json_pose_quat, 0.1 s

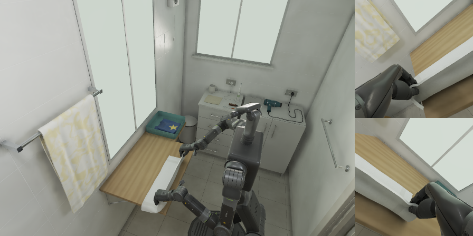R 435 -196 81, 23 0 -97, 97 3 23, 0, tips 15 40 125, 21 52 126, 3 49 126, -13 47 122, -27 49 109. L 425 246 81, 23 0 -97, -97 -3 -23, 0, tips 14 -39 126, 20 -54 126, 2 -49 126, -13 -47 121, -28 -49 109. Base. Camera 29 1005 1356, 29 -76 -58, -93 -38 3
{"right": {"position": [0.435, -0.196, 0.081], "rotation": [0.085, 0.693, 0.712, 0.082], "gripper": 0.000, "thumb": [0.015, 0.040, 0.125], "index": [0.021, 0.052, 0.126], "middle": [0.003, 0.049, 0.126], "ring": [-0.013, 0.047, 0.122], "little": [-0.027, 0.049, 0.109]}, "left": {"position": [0.425, 0.246, 0.081], "rotation": [0.083, -0.712, 0.693, -0.085], "gripper": 0.000, "thumb": [0.014, -0.039, 0.126], "index": [0.020, -0.054, 0.126], "middle": [0.002, -0.049, 0.126], "ring": [-0.013, -0.047, 0.121], "little": [-0.028, -0.049, 0.109]}, "base": [0.000, 0.000, 0.000]}

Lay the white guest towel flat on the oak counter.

{"right": {"position": [0.452, -0.196, 0.082], "rotation": [0.022, 0.700, 0.713, 0.020], "thumb": [0.019, 0.075, 0.107], "index": [0.019, 0.031, 0.117], "middle": [0.005, 0.039, 0.121], "little": [-0.028, 0.048, 0.109]}, "left": {"position": [0.441, 0.247, 0.082], "rotation": [0.022, -0.716, 0.697, -0.022], "thumb": [0.019, -0.077, 0.107], "index": [0.019, -0.032, 0.117], "middle": [0.005, -0.039, 0.121]}}
